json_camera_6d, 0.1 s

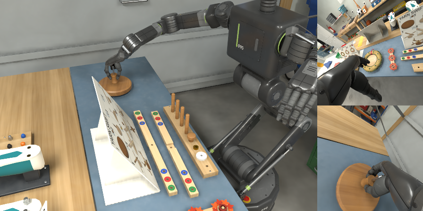R -234 -151 1564, -1 82 57, -97 -15 21, 21, tips 15 28 124, 24 63 126, 7 65 125, -10 41 57, -22 41 52. L 360 7 803, -1 82 58, 70 -41 59, 96, tips 15 12 123, 21 -106 124, 4 -106 125, -13 -107 122, -28 -104 102. Base. Camera 852, 0 -82 -58
{"right": {"position": [-0.234, -0.151, 1.564], "rotation": [-0.257, 0.549, -0.795, -0.966, -0.152, 0.208], "gripper": 0.021, "thumb": [0.015, 0.028, 0.124], "index": [0.024, 0.063, 0.126], "middle": [0.007, 0.065, 0.125], "ring": [-0.010, 0.041, 0.057], "little": [-0.022, 0.041, 0.052]}, "left": {"position": [0.360, 0.007, 0.803], "rotation": [-0.713, -0.408, 0.570, 0.701, -0.407, 0.586], "gripper": 0.096, "thumb": [0.015, 0.012, 0.123], "index": [0.021, -0.106, 0.124], "middle": [0.004, -0.106, 0.125], "ring": [-0.013, -0.107, 0.122], "little": [-0.028, -0.104, 0.102]}, "base": [0.000, 0.000, 0.000]}

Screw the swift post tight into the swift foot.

{"right": {"position": [-0.234, -0.152, 1.564], "rotation": [-0.615, 0.457, -0.643, -0.789, -0.355, 0.502], "gripper": 0.006, "thumb": [0.016, 0.040, 0.121], "index": [0.023, 0.057, 0.124], "middle": [0.006, 0.058, 0.123], "ring": [-0.010, 0.041, 0.057], "little": [-0.021, 0.041, 0.051]}, "left": {"position": [0.360, 0.008, 0.803], "rotation": [-0.713, -0.408, 0.570, 0.701, -0.407, 0.586], "gripper": 0.096, "thumb": [0.015, 0.012, 0.123], "index": [0.021, -0.106, 0.124], "middle": [0.004, -0.106, 0.125], "ring": [-0.013, -0.107, 0.122], "little": [-0.028, -0.104, 0.102]}, "base": [0.000, 0.000, 0.000]}
